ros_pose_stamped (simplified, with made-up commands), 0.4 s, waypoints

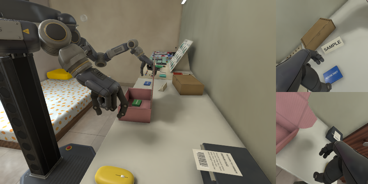R 492 -248 928, 2 0 -100, 100 3 2, 50, tips 16 14 124, 24 79 126, 6 79 125, -10 40 66, -21 39 59. L 545 373 872, 1 0 -100, -100 7 -1, 65, tips 15 -7 124, 23 -87 125, 6 -87 126, -10 -40 66, -22 -39 60. Base. Camera 636 -590 1149, -15 91 -39, 99 17 1
right_pose: {position: {x: 0.4924, y: -0.2478, z: 0.9278}, orientation: {x: 0.696, y: 0.718, z: 0.009, w: 0.007}}
right_gripper: {position: 0.0501}
right_thumb: {thumb_x: 0.0155, thumb_y: 0.0141, thumb_z: 0.1243}
right_index: {index_x: 0.0239, index_y: 0.0794, index_z: 0.1258}
right_middle: {middle_x: 0.0059, middle_y: 0.0790, middle_z: 0.1250}
right_ring: {ring_x: -0.0097, ring_y: 0.0400, ring_z: 0.0659}
right_little: {little_x: -0.0215, little_y: 0.0388, little_z: 0.0594}
left_pose: {position: {x: 0.5448, y: 0.3735, z: 0.8716}, orientation: {x: -0.681, y: 0.732, z: -0.006, w: 0.004}}
left_gripper: {position: 0.0650}
left_thumb: {thumb_x: 0.0148, thumb_y: -0.0068, thumb_z: 0.1245}
left_index: {index_x: 0.0234, index_y: -0.0866, index_z: 0.1255}
left_middle: {middle_x: 0.0059, middle_y: -0.0870, middle_z: 0.1258}
left_ring: {ring_x: -0.0100, ring_y: -0.0401, ring_z: 0.0659}
left_little: {little_x: -0.0217, little_y: -0.0393, little_z: 0.0598}
base: {forward: 0.0000, left: 0.0000, turn_left: 0.000}

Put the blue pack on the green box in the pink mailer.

right_pose: {position: {x: 0.4922, y: -0.2479, z: 0.9284}, orientation: {x: 0.697, y: 0.717, z: 0.007, w: 0.008}}
right_thumb: {thumb_x: 0.0154, thumb_y: 0.0142, thumb_z: 0.1243}
right_middle: {middle_x: 0.0058, middle_y: 0.0791, middle_z: 0.1250}
right_ring: {ring_x: -0.0098, ring_y: 0.0399, ring_z: 0.0659}
right_little: {little_x: -0.0213, little_y: 0.0388, little_z: 0.0595}
left_pose: {position: {x: 0.5427, y: 0.3734, z: 0.8470}, orientation: {x: -0.678, y: 0.735, z: -0.005, w: 0.004}}
left_gripper: {position: 0.0567}
left_thumb: {thumb_x: 0.0148, thumb_y: -0.0118, thumb_z: 0.1245}
left_index: {index_x: 0.0234, index_y: -0.0847, index_z: 0.1255}
left_middle: {middle_x: 0.0059, middle_y: -0.0840, middle_z: 0.1248}
left_ring: {ring_x: -0.0099, ring_y: -0.0403, ring_z: 0.0659}
left_little: {little_x: -0.0212, little_y: -0.0393, little_z: 0.0588}
